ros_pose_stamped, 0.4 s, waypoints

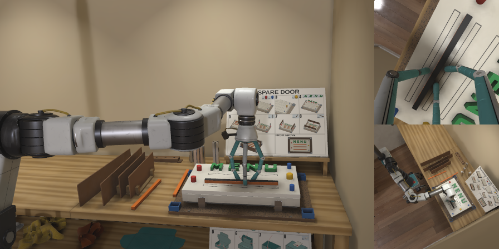R 426 -719 87, -7 3 -100, 100 -1 -7, 40, tips 0 -24 199, 26 14 200, -23 12 198. Base. Camera -784 -809 609, 94 23 -25, 22 -97 -6
pose: {position: {x: 0.4260, y: -0.7193, z: 0.0873}, orientation: {x: -0.709, y: -0.704, z: 0.015, w: 0.036}}
gripper: {position: 0.0399}
thumb: {thumb_x: 0.0000, thumb_y: -0.0244, thumb_z: 0.1993}
index: {index_x: 0.0257, index_y: 0.0135, index_z: 0.1996}
middle: {middle_x: -0.0227, middle_y: 0.0121, middle_z: 0.1985}
base: {forward: 0.0000, left: 0.0000, turn_left: 0.000}

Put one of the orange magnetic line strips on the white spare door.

pose: {position: {x: 0.4256, y: -0.7201, z: 0.0954}, orientation: {x: -0.709, y: -0.704, z: 0.017, w: 0.038}}
gripper: {position: 0.0445}
thumb: {thumb_x: 0.0000, thumb_y: -0.0241, thumb_z: 0.1992}
index: {index_x: 0.0242, index_y: 0.0137, index_z: 0.2013}
middle: {middle_x: -0.0299, middle_y: 0.0162, middle_z: 0.2016}
base: {forward: 0.0000, left: 0.0001, turn_left: 0.000}
